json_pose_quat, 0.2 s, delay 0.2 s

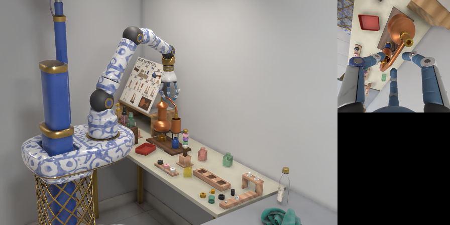R 538 136 286, 1 -4 -100, 100 -4 1, 44, tips 0 -30 146, 26 15 146, -26 15 147. Base. Camera -832 -1779 996, 55 77 -32, 82 -58 1
{"arm": {"position": [0.538, 0.136, 0.286], "rotation": [0.018, 0.720, 0.694, -0.012], "gripper": 0.044, "thumb": [0.000, -0.030, 0.146], "index": [0.026, 0.015, 0.146], "middle": [-0.026, 0.015, 0.147]}, "base": [0.000, 0.000, 0.000]}

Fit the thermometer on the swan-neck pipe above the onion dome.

{"arm": {"position": [0.533, 0.140, 0.331], "gripper": 0.018, "thumb": [0.000, -0.018, 0.143], "index": [0.011, 0.006, 0.141], "middle": [-0.010, 0.006, 0.141]}}
